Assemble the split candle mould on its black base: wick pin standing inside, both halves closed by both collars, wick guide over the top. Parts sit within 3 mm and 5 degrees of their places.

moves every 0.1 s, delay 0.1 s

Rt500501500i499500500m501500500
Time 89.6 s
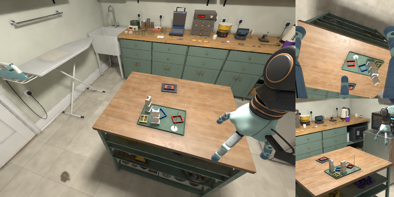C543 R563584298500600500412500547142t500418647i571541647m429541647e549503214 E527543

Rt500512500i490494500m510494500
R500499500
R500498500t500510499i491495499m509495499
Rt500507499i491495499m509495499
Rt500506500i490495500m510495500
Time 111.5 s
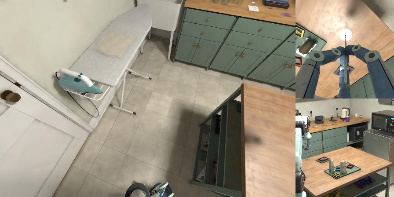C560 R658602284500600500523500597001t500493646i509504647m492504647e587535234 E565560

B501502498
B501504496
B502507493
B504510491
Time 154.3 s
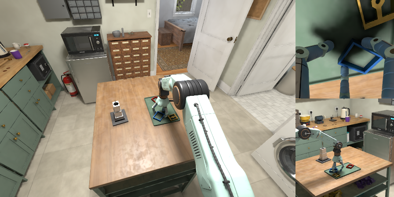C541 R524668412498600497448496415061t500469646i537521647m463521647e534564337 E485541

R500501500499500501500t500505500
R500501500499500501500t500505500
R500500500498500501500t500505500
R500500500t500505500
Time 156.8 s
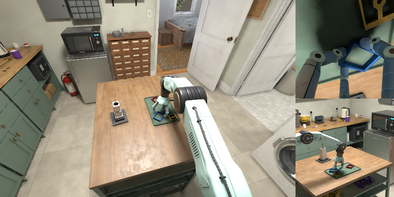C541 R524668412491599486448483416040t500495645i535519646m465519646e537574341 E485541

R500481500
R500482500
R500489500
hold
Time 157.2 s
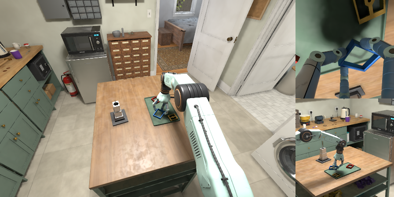C541 R524661412491599486448484416040t500495645i535519646m465519646e537569339 E485541

R500500500
hold
R499499500500501500500i482494496
R495496499500505500500
R488492497500510500500
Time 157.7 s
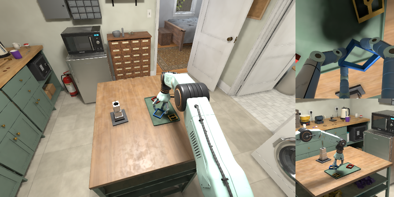C541 R524660412491599486447484417040t500496644i535520646m465519646e537569339 E485541

R479486495499517500500
R472481493499523500500
R466476491500527500500t500507496i483492495m518494495
R462473490500531500500
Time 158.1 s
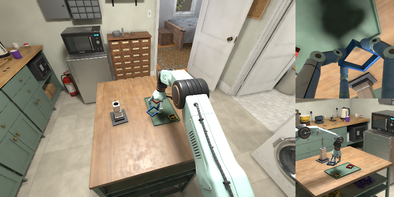C541 R514654410488599489426483435040t500496644i535520646m465519646e534563337 E485541

R460472490500533500500
R460473490499533501500
R461474490499532501500
R461473490500532500500
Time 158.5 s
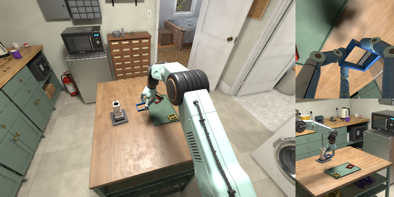C541 R496642406483599496404483478040t500496644i535519646m465519646e527551330 E485541

R460473490500533500500
R459473490500533501500t500506497i482493495
R460473490500532501500
R460473490499533501500
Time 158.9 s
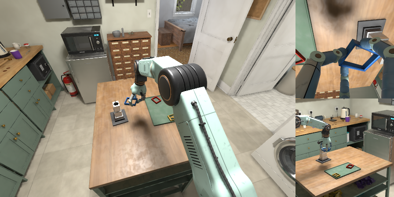C541 R479630402483598505405483526040t500496645i535519646m465519646e520543322 E485541

R460474490500533501500
R460474491500532501500
R460479491500532500500
R463488491500532500500
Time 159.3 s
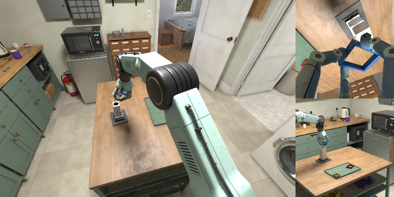C541 R461619398487598512428482567040t500496645i535519646m465519646e512540316 E485541

R470504493500528501500
R478518495500522501500
R488528497500515500500
R494530499501509500500
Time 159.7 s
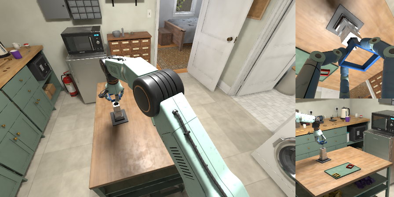C541 R450622395492598516458482589040t500496645i535519646m465519646e504544315 E485541

R499527500501505500500
R501519500500503500500
R500510500t500505497i481494494
R500503500
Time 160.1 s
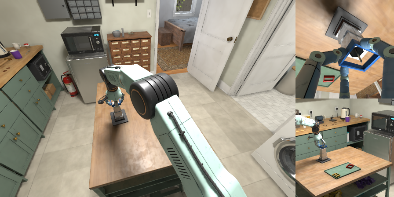C541 R449632395494598517465482592040t500496645i535519646m465519646e501547316 E485541

hold
hold
R501507500501500500500
R501515500
R500521500
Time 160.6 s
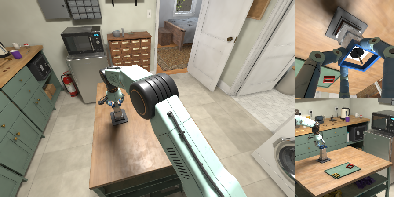C541 R449634395494598518465481592040t500495645i535519646m465519646e501548316 E485541

R500523501
R500522500
R500517500
R500509500
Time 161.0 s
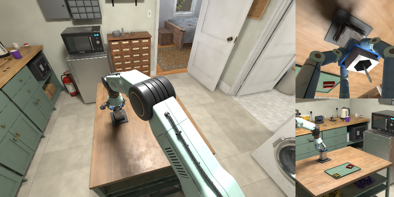C541 R449643395494598518465481592040t500495645i535519646m465519646e500551318 E485541

hold
hold
R500500500
Rt500505498m519494495
hold
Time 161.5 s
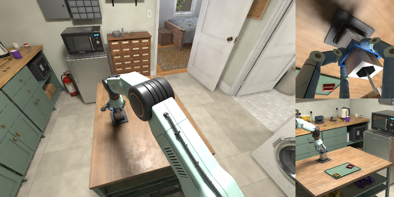C541 R449646395494598518465481592040t500495645i535519646m465519646e500552318 E485541

R500500500
R500503499500500501500
R500506499
R500507500
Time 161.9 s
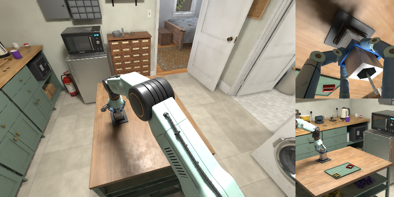C541 R449647395493598518465481592040t500495645i535519646m465519646e500552318 E485541

R500509500
R500513500
R500517500t500504498
R500519500
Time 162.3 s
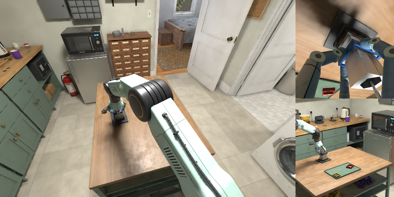C541 R449651395493598518465481592040t500495645i535519646m465519646e499554319 E485541

R500518500
R500514500
R500510500
hold
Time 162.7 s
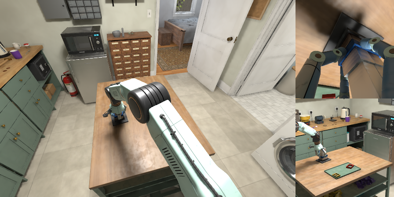C541 R449659395493598518465481592040t500495645i535519646m465519646e498558321 E485541

R500501500
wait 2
Rt500503498i485495496m514495496
Rt500501499i495498499m505499499
Rt500499500i501501500m499501500
Rt500497500i503502500m498501500
Rt500495500i504502500m496502500
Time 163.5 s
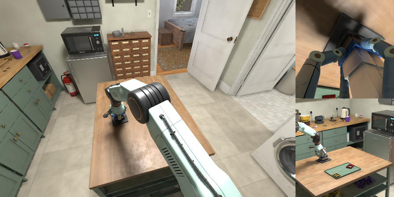C541 R449659395493598518465481592042t500495645i536520646m464520646e498558321 E485541

Rt500474501i514509500m486509500
Rt500462502i518511501m481512501
Rt500469501i512507500m488508500
Rt500481500i502501500m498502500
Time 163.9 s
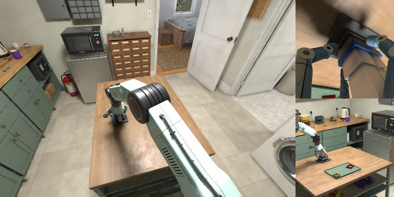C541 R449659395493598518465481592077t500471647i548527647m452527647e498558321 E485541

Ri495497500m505497500
Ri493496500m507496500
Ri492496500m508495500
Ri494497500m507496500
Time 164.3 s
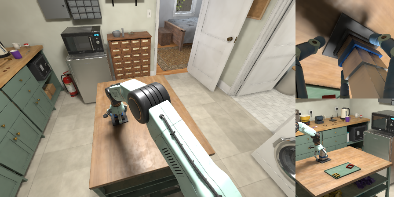C541 R449659395493598518465481592090t500452647i548527647m451528647e498558321 E485541

Ri496498500
hold
Rm501500500
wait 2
R502495495
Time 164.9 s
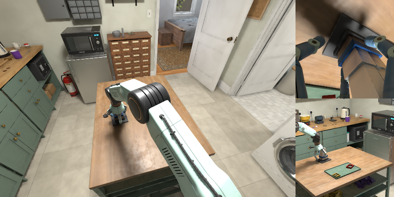C541 R449659395493598518465481592081t500452647i542524647m458524647e498558321 E485541

R505489489
R511482483
R519478480501500500500
R531480485502501501500t500504499i494497499m505497499
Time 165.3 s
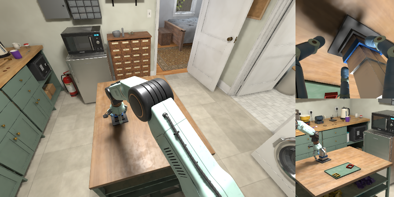C541 R452655391493598518465480592081t500452647i542524647m458524647e500551318 E485541

R541487494502502501500t500503500i497498500m503498500
R547495505503503501500t500506499i493496499m507496499
R548500515504504501500t500501500i499499500m501499500
R544503525504504501500i501501500m499500500
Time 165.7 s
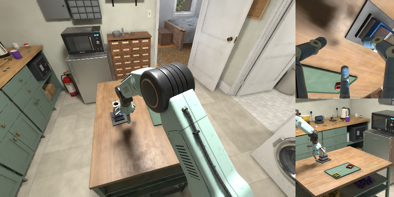C541 R468649388491597523468476592072t500455646i538522646m462522646e510538313 E485541

R539504532504503500500t500498501
R533504538504503500500
R529503542504504501500
R526503544504504501500
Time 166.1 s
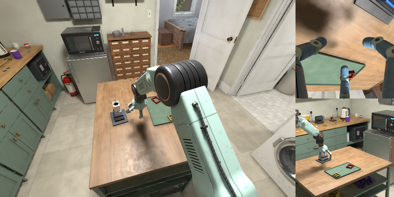C541 R485650401491595529473470591073t500455647i539523646m462522646e518539319 E485541

R525503544505503501500
R526504545505503501500
R526503545505503501500
R525503544505504501500
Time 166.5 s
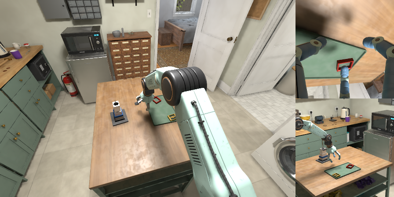C541 R497652421491593535478464591074t500455647i539523646m461522646e523549327 E485541

R525503545505504501500
R525504545505503501500
R525504544505503500500
R522503539505503500500
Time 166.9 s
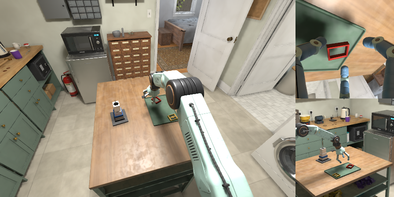C541 R508653440492591540483459590074t500455647i539523646m461522646e529563336 E485541

R517503532504502501500
R511507521503502501500
R506510510503501500500
R502506504
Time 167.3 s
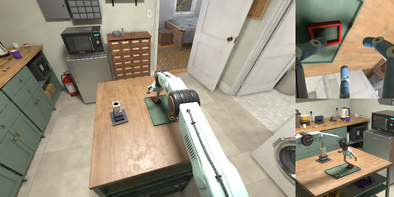C541 R516655454493589545487455588074t500455647i539523646m461522646e532580341 E485541

hold
hold
hold
R499507500500501500500
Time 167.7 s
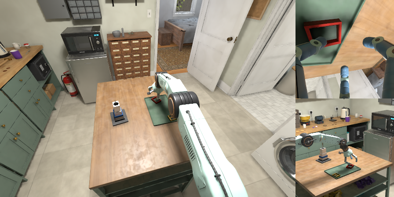C541 R517656455493588547487453587074t500455647i539523646m461522646e533581342 E485541

R499513500
R499514498
R500510494
R501505489
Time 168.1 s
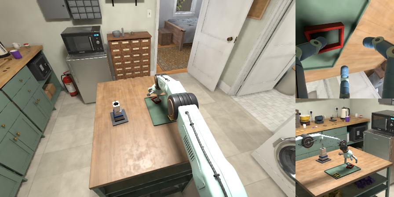C541 R517661454494588547488453587074t500455647i539523646m461522646e532583342 E485541

R502501486
R503500484
R503500484
R502500484
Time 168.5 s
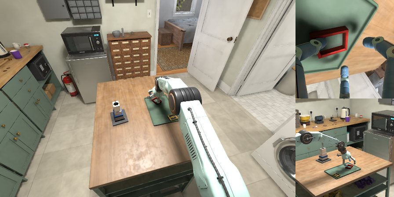C541 R517662449494588547488453587074t500455647i539523646m461522646e532573340 E485541

R502500484
R502500484
R502500484
R502500484
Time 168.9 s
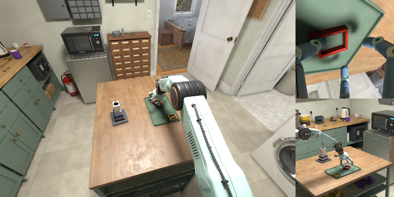C541 R518662442494588547488453587073t500455647i539523646m461522646e533565337 E485541

R503499485
R502497488
R501494491
R500488495
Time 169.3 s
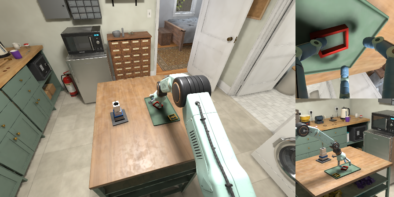C541 R519661436494588547488453587074t500455647i539523646m461522646e533558335 E485541

R500485498
R500489500
hold
hold
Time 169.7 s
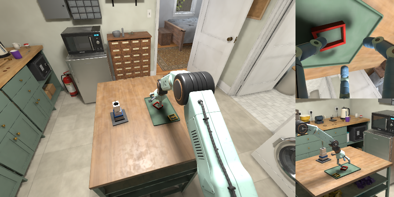C541 R519656434494588547488453587074t500455647i539523646m461522646e533554333 E485541

hold
R503501497495495499500
R506502494490488498500t500501499i499499500m501500500
R508503492485481496500t500501500
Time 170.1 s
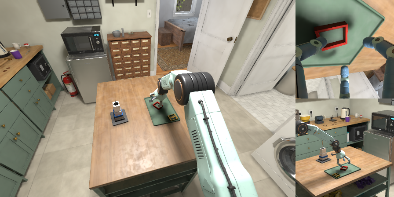C541 R520656433492590542482457589074t500455647i539523646m461522646e534555333 E485541

R509504489481476493500
R509505488480474491500
R509506489481474490500
R507508492485479491500
